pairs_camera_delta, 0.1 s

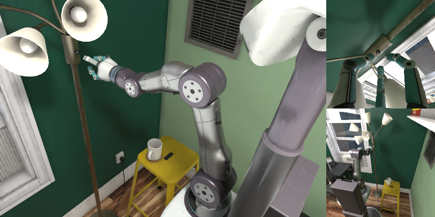R -251 -162 818, -77 -40 50, -63 62 -47, 29, tips 0 -22 123, 19 11 123, -18 10 123. Camera 1653, 6 -81 -59

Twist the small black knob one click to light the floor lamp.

position x=-3 y=-6 z=-7 rotation rx=+0.8 ry=-0.9 rz=+0.6 grip=+1 thumb thumb_x=+0 thumb_y=+0 thumb_z=+0 index index_x=+0 index_y=+0 index_z=+0 middle middle_x=+0 middle_y=+0 middle_z=+0
